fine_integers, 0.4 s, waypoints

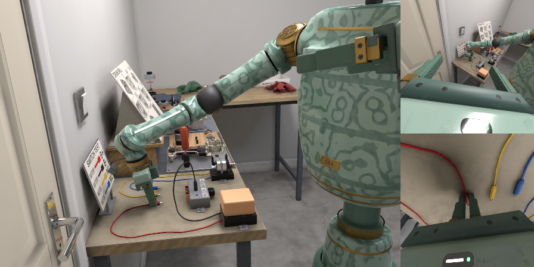R 504 -353 15, -20 8 -98, -36 -93 -1, 10. L 444 245 473, 21 -95 -22, -97 -18 -13, 110. Base. Camera 801 548 533, -44 -84 -31, -88 48 -5
50438,-35262,1469,-30291,5619,3222,993,44408,24503,47288,14812,-13691,13234,11000,0,0,0

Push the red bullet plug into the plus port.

50270,-35380,2736,-30567,5677,2039,0,44393,24501,47291,14811,-13692,13235,11000,0,3,4
